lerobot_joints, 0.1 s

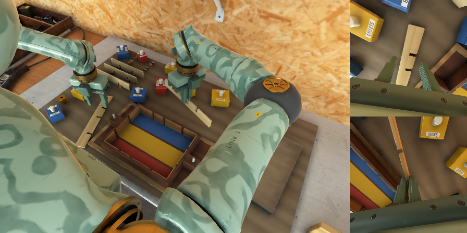R joints 105 11 -99 77 -117 98 -34, 561 -29 112, 0 0 -100, 93 -36 0, 5. L joints 98 61 -103 126 105 -92 -66, 416 255 57, 0 0 -100, 35 -94 0, 51. Torso joints 221. Base. Camera 114 -270 639, 53 34 -78, 54 -84 0
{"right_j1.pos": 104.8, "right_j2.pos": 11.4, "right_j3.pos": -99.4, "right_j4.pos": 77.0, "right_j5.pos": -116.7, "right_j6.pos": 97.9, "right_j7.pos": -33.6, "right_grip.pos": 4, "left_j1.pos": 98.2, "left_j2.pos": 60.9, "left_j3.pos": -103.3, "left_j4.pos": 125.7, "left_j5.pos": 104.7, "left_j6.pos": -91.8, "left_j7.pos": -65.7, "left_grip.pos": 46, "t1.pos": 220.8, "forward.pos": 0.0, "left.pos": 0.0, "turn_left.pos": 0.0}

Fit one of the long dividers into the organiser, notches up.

{"right_j1.pos": 104.5, "right_j2.pos": 12.6, "right_j3.pos": -97.2, "right_j4.pos": 82.2, "right_j5.pos": -118.9, "right_j6.pos": 100.5, "right_j7.pos": -12.3, "right_grip.pos": 0, "left_j1.pos": 98.2, "left_j2.pos": 60.9, "left_j3.pos": -103.3, "left_j4.pos": 125.6, "left_j5.pos": 104.7, "left_j6.pos": -91.9, "left_j7.pos": -65.6, "left_grip.pos": 46, "t1.pos": 220.7, "forward.pos": 0.0, "left.pos": -0.1, "turn_left.pos": 0.0}
